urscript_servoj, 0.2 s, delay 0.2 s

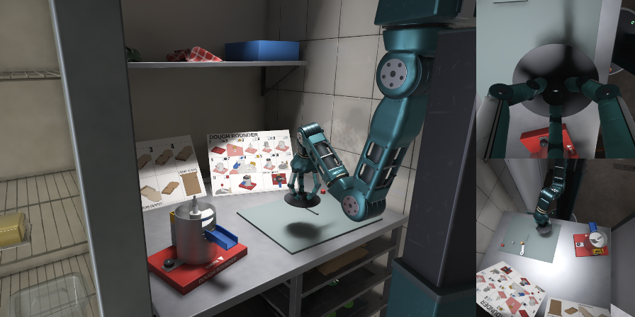R joints -12 8 122 -19 -93 -157, 447 42 150, 0 0 -100, -95 31 0, 29, tips 0 -22 152, 20 11 153, -20 12 152. Torso joints 759. Base. Camera -501 546 601, 92 -26 -29, -27 -96 -1
servoj([-0.2133, 0.1405, 2.1223, -0.3307, -1.6288, -2.7458])
rq_move(205)
set_thumb([0.000, -0.022, 0.152])
set_index([0.020, 0.011, 0.153])
set_middle([-0.020, 0.012, 0.152])
set_torso([0.759])
set_base([0.000, 0.000, 0.0000])

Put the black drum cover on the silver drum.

servoj([-0.5174, 0.2637, 2.1848, -0.3639, -1.8166, -2.7681])
rq_move(231)
set_thumb([0.000, -0.011, 0.148])
set_index([0.005, 0.004, 0.146])
set_middle([-0.006, 0.004, 0.146])
set_base([0.000, 0.000, 0.0003])
